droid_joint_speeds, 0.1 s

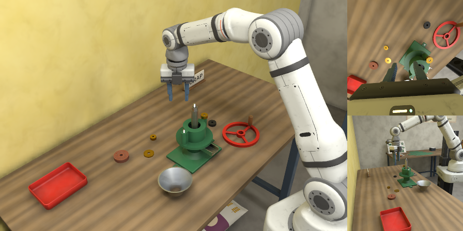R joints 78 30 85 0 66 44, 183 -566 1035, -1 1 -100, -85 52 1, 44. Torso joints 481. Base. Camera 644 321 1709, -35 -72 -60, -88 46 -3

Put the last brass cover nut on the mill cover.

[-0.08, 0.28, -0.21, 0.01, -0.06, -1.80, 0.58, 0.000, 0.000, 0.000, 0.00]
